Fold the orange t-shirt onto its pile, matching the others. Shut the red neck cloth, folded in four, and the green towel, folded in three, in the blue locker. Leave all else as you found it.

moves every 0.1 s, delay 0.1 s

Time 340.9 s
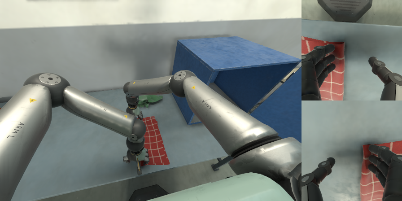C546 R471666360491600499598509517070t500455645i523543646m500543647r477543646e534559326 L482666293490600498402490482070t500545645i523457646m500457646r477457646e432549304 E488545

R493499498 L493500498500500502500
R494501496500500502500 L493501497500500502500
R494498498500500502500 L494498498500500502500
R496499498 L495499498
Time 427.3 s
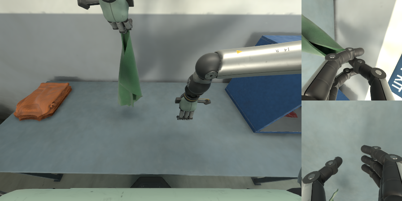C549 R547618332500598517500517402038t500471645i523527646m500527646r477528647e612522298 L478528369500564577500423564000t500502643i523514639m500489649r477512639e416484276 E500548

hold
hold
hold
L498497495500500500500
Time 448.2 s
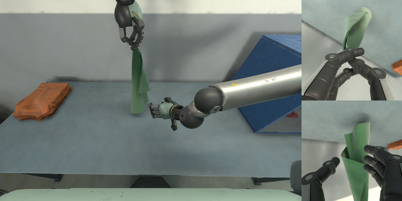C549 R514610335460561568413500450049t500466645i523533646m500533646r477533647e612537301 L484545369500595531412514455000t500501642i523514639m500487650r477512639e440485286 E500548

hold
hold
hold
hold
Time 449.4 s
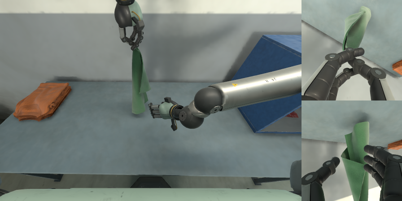C549 R513610335461561568413499451049t500466645i523533646m500533646r477532647e610536303 L484545369500595531412514455000t500501642i523514639m500487650r477512639e440485286 E500548

R483495503501507500500t500508499i500496500m500496500r500496500e449476522
R478494504501509500500t500501500i500499500m500499500r500499500
R473493506501511499500t500503500i500499500m500499500r500498500e419468518
R471492507501513500500t500511497i500493499m500493499r500493499e410462506
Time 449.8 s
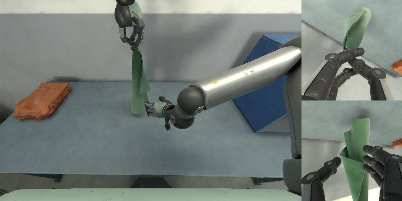C549 R505608337470561573408500462044t500469645i523531646m500530646r477530647e583525311 L484546369500595531412514455000t500501642i523514639m500487650r477512639e440485286 E500548

R470492507502514500500t500500501i500499500m500499500r500499500e410461494
R471493507502514500500t500498500i500499500e420468485
R471494507502512500500t500495501e431475480
R471495507502511500500e440481477
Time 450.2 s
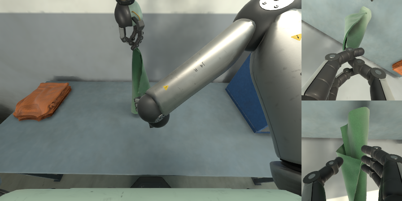C549 R494606341483559579402500479040t500471645i523528646m500528646r477528646e548510306 L484545369500595531412514455000t500501642i523514639m500487650r477512639e440485286 E500548

R472496508502511500500e444486474
R475497510502511501500e455495479
R486497513501509501500e477503491
R496498515501506500500
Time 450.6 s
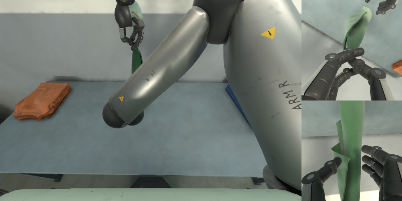C549 R483605346496556583400500495042t500470645i523528646m500529646r477529646e529507297 L484545369500595531412514455000t500501642i523514639m500487650r477512639e441485286 E500548

R503499513500503500500
R505499508500502500500
R503499503
hold
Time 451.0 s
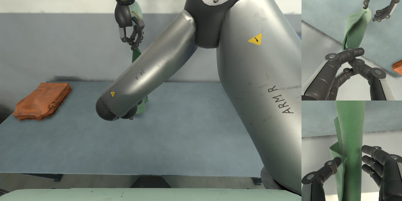C549 R483604351501556583400500501042t500470645i523528646m500529646r477529646e529508298 L484545369500595531412514455000t500501642i523514639m500487650r477512639e440485286 E500548

hold
hold
hold
hold
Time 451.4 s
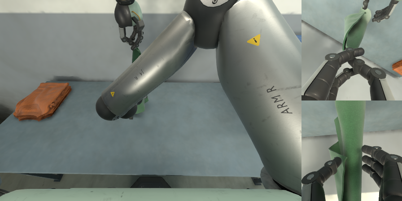C549 R483604351501556583400501500042t500470645i523528646m500529646r477529646e529508298 L484545369500595531412514455000t500501642i523514639m500487650r477512639e440485286 E500548

hold
hold
hold
hold
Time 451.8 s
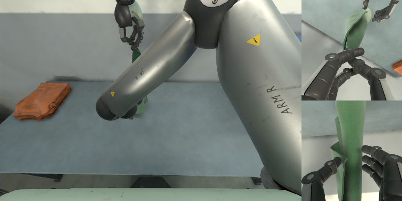C549 R483604351501556583400501500042t500470645i523528646m500529646r477529646e529508298 L484545369500595531412514455000t500501642i523514639m500487650r477512639e440485286 E500548

hold
hold
hold
R501499499
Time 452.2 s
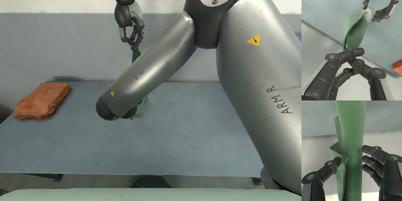C549 R483604351501556583400501500042t500470645i523528646m500529646r477529646e529508298 L484545369500595531412514455000t500501642i523514639m500487650r477512639e440485286 E500548

hold
R502499500
R504499502
R506499504
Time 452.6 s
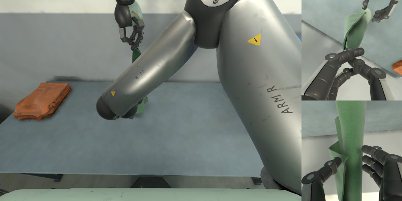C549 R484604352501556583400501500042t500470645i523528646m500529646r477529646e530508299 L484545369500595531412514455000t500501642i523514639m500487650r477512639e440485286 E500548

R507499505
R507499505
R508499506
R508499507
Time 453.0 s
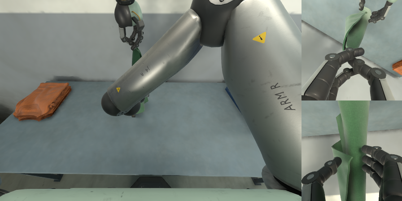C549 R487604355501556583400501500042t500470645i523528646m500529646r477529646e533508300 L484545369500595531412514455000t500501642i523514639m500487650r477512639e440485286 E500548

R508499506
R507499505500499501500
R505499503
R504499502
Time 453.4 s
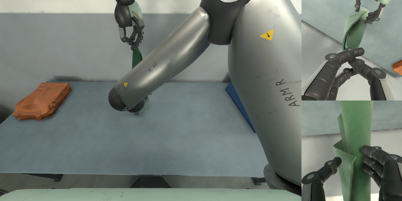C549 R489604357499556583400500499042t500470645i523528646m500529646r477529646e537508301 L484545369500595531412514455000t500501642i523514639m500487650r477512639e440485286 E500548

R502499501
R501499500
hold
hold
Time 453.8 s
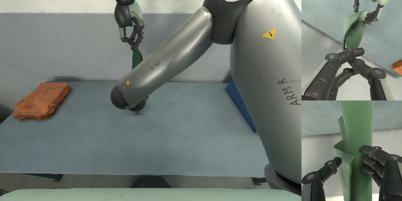C549 R490604358499556583400500499042t500470645i523528646m500529646r477529646e538508301 L484545369500595531412514455000t500501642i523514639m500487650r477512639e440485286 E500548

hold
hold
hold
hold
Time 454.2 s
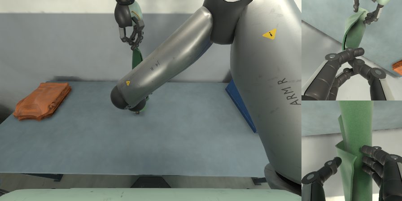C549 R490604358499556583400500499042t500470645i523528646m500529646r477529646e538508301 L484545369500595531412514455000t500501642i523514639m500487650r477512639e440485286 E500548

hold
hold
hold
hold
